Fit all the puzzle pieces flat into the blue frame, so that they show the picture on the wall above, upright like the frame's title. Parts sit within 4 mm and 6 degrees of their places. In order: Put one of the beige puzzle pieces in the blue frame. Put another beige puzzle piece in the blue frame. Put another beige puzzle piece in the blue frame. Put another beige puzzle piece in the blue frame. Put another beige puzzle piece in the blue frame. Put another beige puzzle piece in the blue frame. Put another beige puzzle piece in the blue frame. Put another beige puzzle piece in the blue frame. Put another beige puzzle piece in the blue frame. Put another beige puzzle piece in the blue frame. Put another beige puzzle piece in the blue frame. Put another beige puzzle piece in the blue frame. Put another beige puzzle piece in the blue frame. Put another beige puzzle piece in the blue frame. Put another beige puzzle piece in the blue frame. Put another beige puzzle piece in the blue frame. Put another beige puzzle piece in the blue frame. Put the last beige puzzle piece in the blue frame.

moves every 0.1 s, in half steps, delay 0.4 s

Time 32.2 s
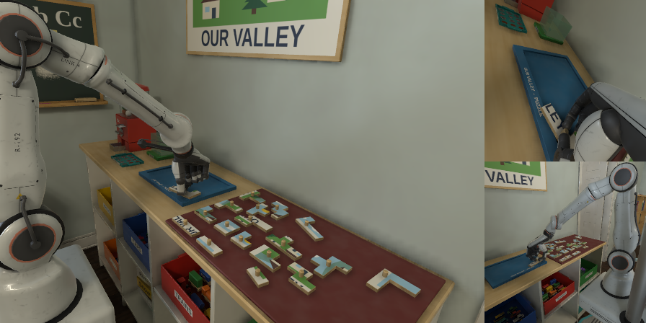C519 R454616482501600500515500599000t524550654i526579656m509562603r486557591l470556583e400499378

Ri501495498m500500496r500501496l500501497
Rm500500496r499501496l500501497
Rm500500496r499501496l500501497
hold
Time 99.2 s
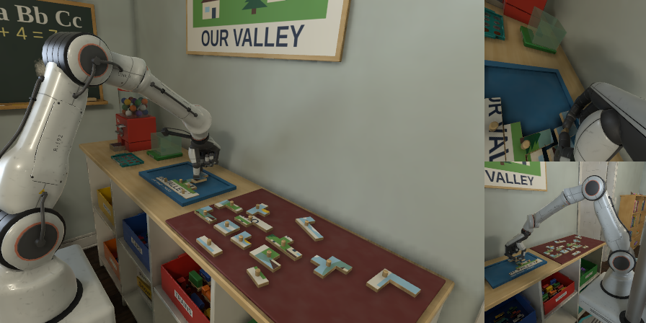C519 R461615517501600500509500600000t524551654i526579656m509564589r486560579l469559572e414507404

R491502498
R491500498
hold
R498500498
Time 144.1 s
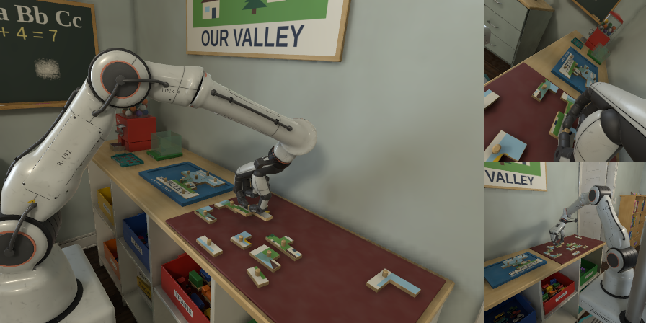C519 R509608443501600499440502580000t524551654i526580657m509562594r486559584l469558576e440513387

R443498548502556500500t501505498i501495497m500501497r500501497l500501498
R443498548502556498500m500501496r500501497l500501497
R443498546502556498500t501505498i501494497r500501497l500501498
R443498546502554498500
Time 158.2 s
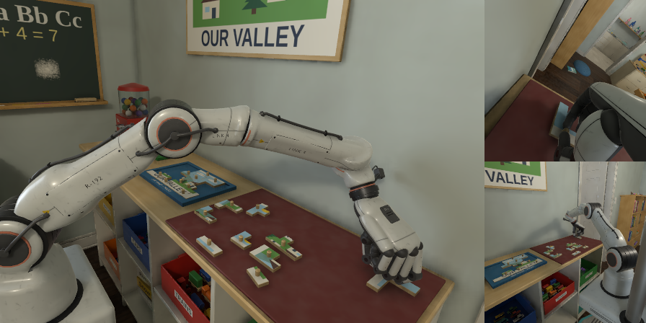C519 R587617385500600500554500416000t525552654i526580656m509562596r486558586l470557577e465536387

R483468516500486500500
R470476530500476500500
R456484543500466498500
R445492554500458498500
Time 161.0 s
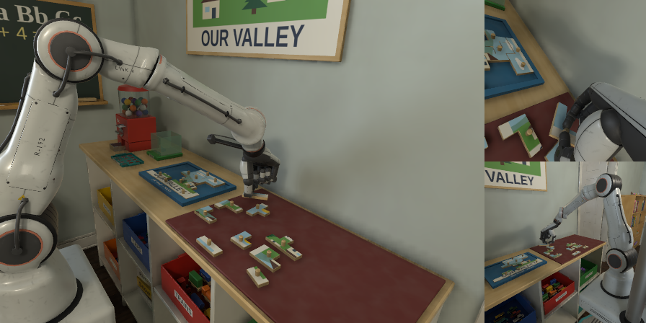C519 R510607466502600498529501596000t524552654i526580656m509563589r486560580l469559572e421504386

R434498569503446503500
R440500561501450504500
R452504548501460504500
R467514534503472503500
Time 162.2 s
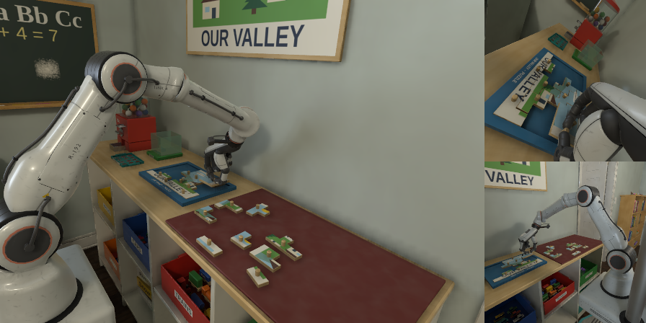C519 R480615499501600500443501582000t525552654i526580656m509564589r485561579l469559572e432516407

hold
R502498498
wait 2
R499498496504498499500
R501496496517496502500
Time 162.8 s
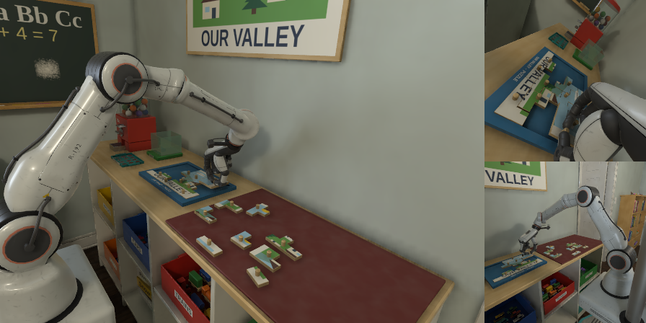C519 R480615499501600501443500582000t525552654i526580656m509564589r485561579l469559572e432515407

R503496493531496503500
R502496491533498501500
R500498492527498500500
R499504494515500501500
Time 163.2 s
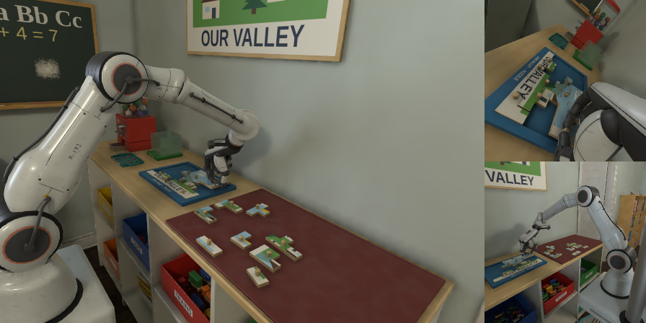C519 R480615499501600503442498582000t525552654i526580656m509564589r485561579l469559572e432515406

R499510496504500501500
R501506496
hold
R502500500490500500500
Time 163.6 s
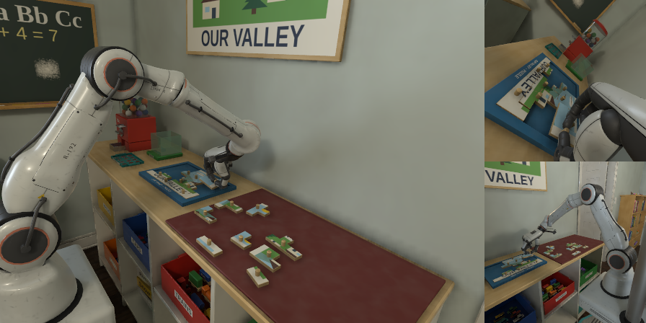C519 R480615498500597525441480578000t525552654i526580656m509564589r485561579l469559572e432513401

R500504502480500501500
R499506504474500502500
R499506504475500500500t500503500i500496499
R501506506481500498500t500501500i500498499m500500501r500500501l501499501
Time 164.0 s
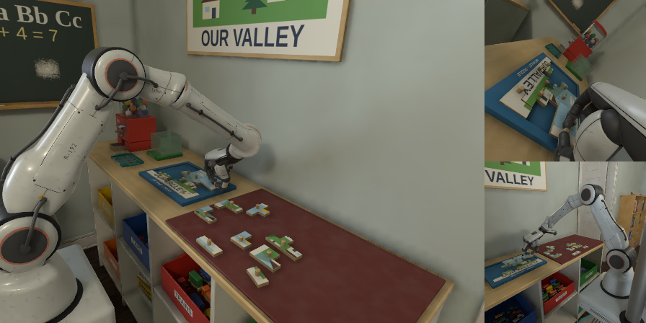C519 R480616498500597524441480578000t525552654i526580656m509564589r485561579l469559572e433513401

R501504506489500498500m500499503r500499503l501499502
R500502502496500499500m500499504l501499503
R500500498m500499504r500499503
R500500498
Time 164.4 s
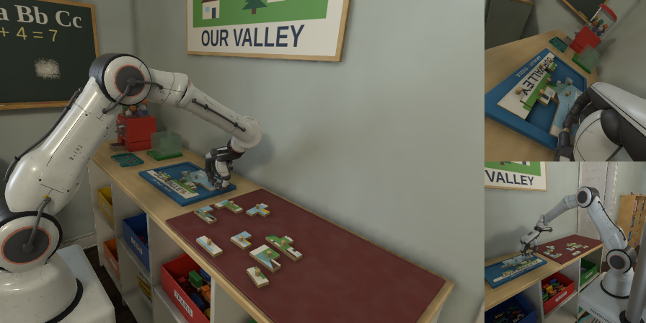C519 R481618499500600505441496581000t525552654i526580657m509564589r485561579l469559572e434517407

hold
hold
Rt500501500i500499500
R500498498t500500501i500500501
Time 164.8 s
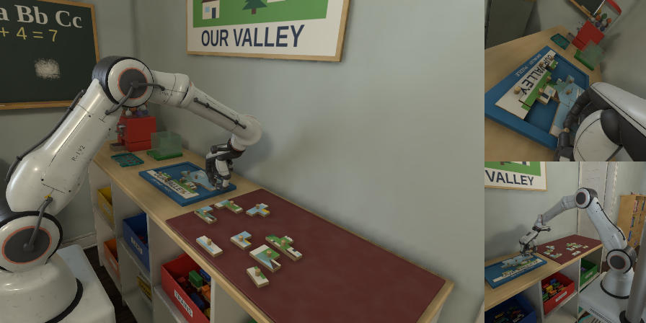C519 R481618499500600503441498581000t525551654i526580656m509563594r486559583l469558576e434517408

Rt500499500i500501500
R500496498t500498500i500502500
Rt500497499i500503499
R500492498t500501500i500499500
R500482498t500496500i499505500m500500502r500499502l500499502
R500470498t500497500m500500503r500497504l501497504
R499462496500502500500r500497505l501498504
R498458490500504500500m500500503r500498505l501498504
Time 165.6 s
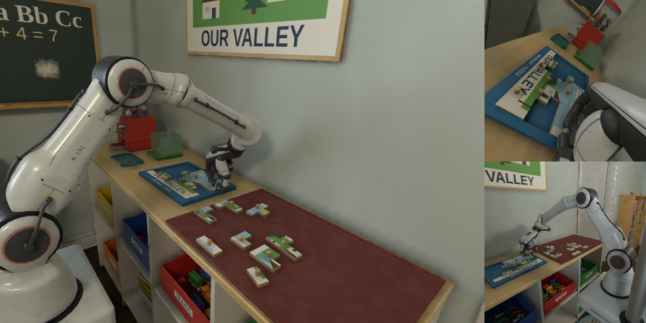C519 R481618499500600503441498581003t525549654i526583656m509563594r486559583l469558576e434517408

R498466472500512500500m500500503
R495478452498524500500m500500503r500500503l501500502
R494488430498536500500m500500503r500500503l501500502
R490494414498544500500m500500503r500501502l501500502
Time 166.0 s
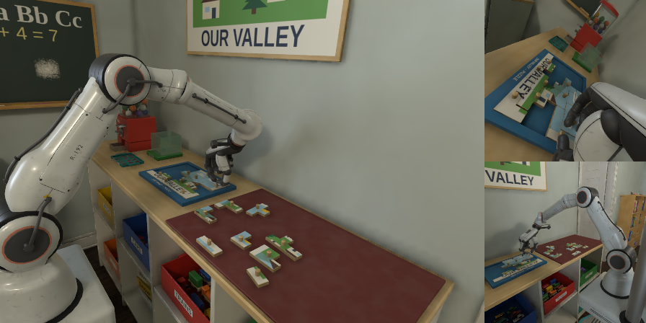C519 R481612499500600503442498581008t525546654i525587656m509563597r486556588l469556580e432515405

R491496397498552500500m500500503r500501502l500500502
R490498394498554498500m499500503
R489498388498556498500t499500500m499500503
R489500390496556499500
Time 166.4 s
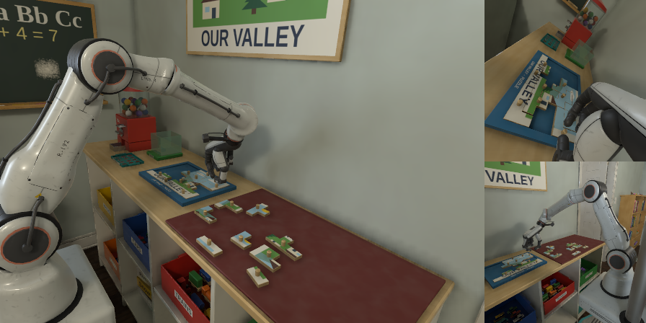C519 R480608487500600502461498592008t525545654i525588656m509562601r486556592l470555583e422506393

R490502402496550501500m500500502
R492508420496542501500
R495518444496528499500
R498524464496518499500
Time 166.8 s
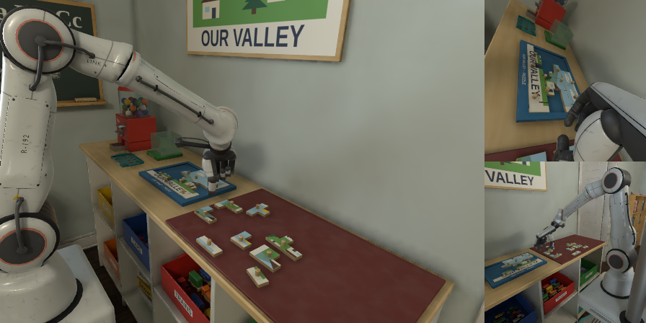C519 R478608467501600502496498600008t525545654i525588656m509562604r486557593l470555584e408500379

R500518484
R499506496
hold
hold
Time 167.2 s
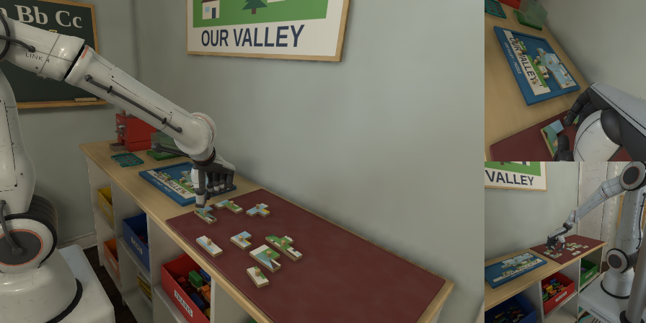C519 R476610449501600501528499596008t524545654i525588656m509562605r486557593l470555584e392498369

hold
hold
hold
R500500500
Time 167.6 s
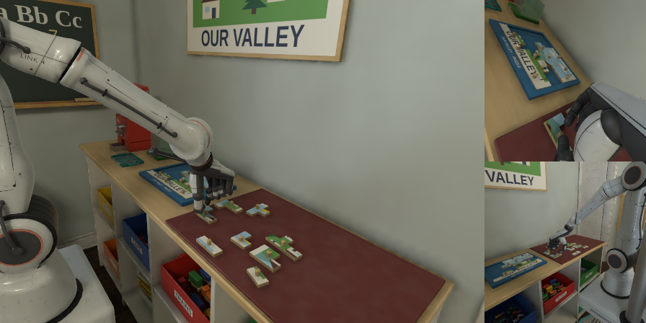C519 R476612447501600500531500595008t524545654i525588656m509562605r486557593l470555584e392498368

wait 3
R502512500500502500500
R502524500
R500528500
R500520498t500503500i500497500
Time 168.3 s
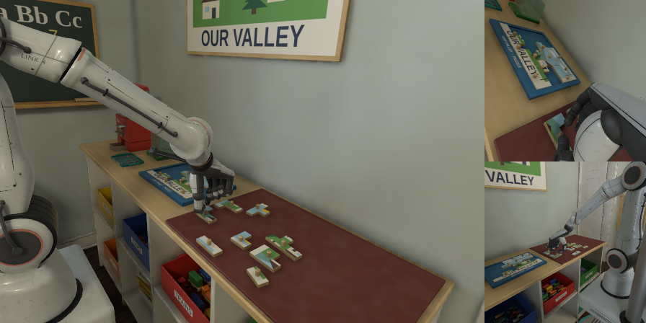C519 R476612447501600499531500595008t524545654i525588656m509562605r486557593l470555584e392498369

R498512498t500505500i500495500
R500506498
Rt500503500i500495500
Rt500498500i500495500
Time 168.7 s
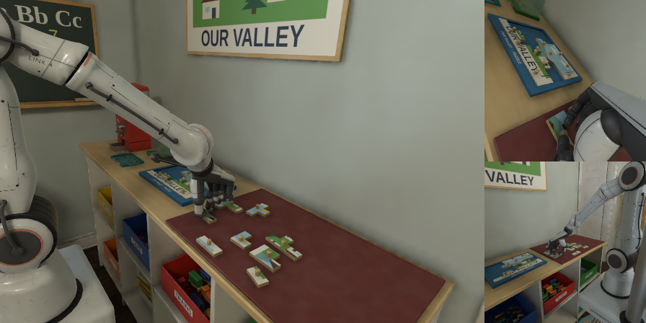C519 R476617447501600499532500595008t524546654i525588656m509562605r486557593l470555584e394498370

R500500500
Ri500495500
Ri500495500
hold
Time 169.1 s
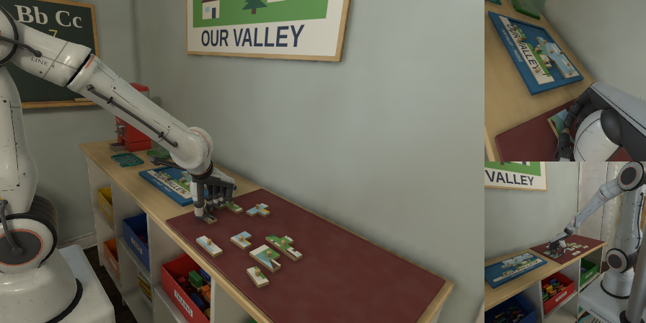C519 R476618447501600499532500595001t524550655i525583657m509562605r486557593l470555584e395498370

Rt500503499i500500499
Rt501506498i501499498m500500498r500501498l501501498
R500498498t501508497i501496497m500500495r500500496l501501496
R500492500t501505498i501496498r500500496
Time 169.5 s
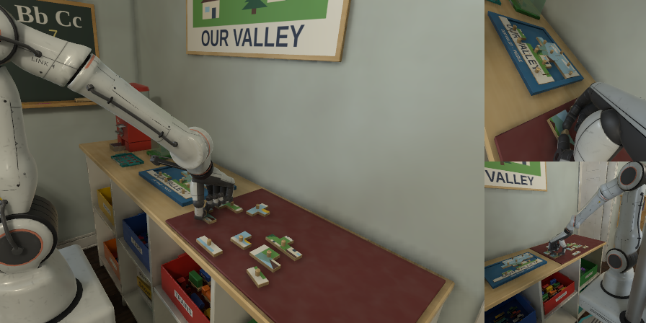C519 R476618447501600499532500595001t524547654i526578657m509562605r486557593l470555584e395498371

R500484500t500502500i500497500m500500495r500500496l501501496
R500476498t500501500i500498499m500500496r500500496l500501497
R498468500i500498499m500500496r500501496l500501497
R495464507m500500496l500501498
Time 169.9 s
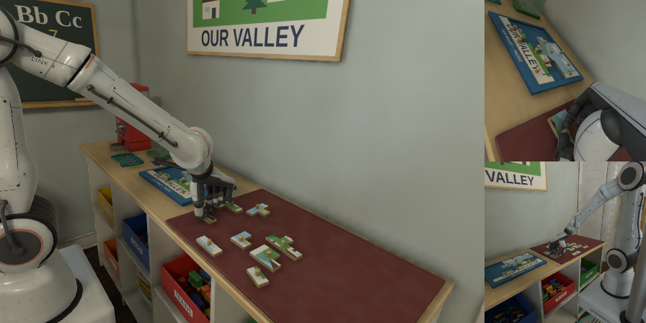C519 R476618447501600499532500595000t524550654i527578656m509562602r486557591l470556581e395498370

R493464516m500501497r499502498
R483472535
R474482555
R463490578
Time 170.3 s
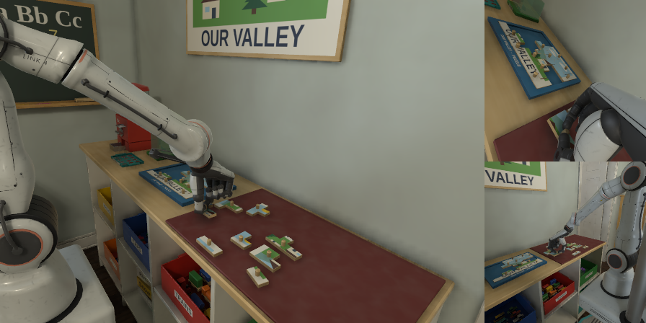C519 R476612448501600499532500595000t524549654i526578656m509562596r486558586l470557577e392498368

R454496595
R450500604502498502500
R448500613t500503499i500497499r500501499l500500499
R446500613t501504499i501496498m500500498r500501498l500500498
